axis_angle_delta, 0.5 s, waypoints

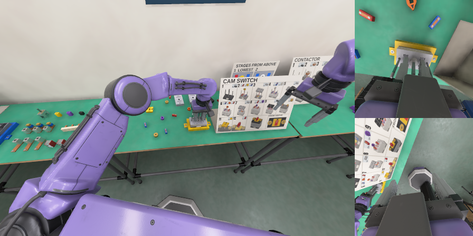R 480 -360 258, 0 0 -100, -64 -76 0, 94. L 567 -38 65, 0 0 -100, 26 -97 0, 30. Base. Camera 126 12 585, 63 10 -77, 16 -99 0

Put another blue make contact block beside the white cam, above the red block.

right position: 0.0 0.0 0.0; rotation: 0.48 0.64 0.59 0.5
left position: -0.9 1.7 9.4; rotation: 0.00 -0.09 1.00 0.5
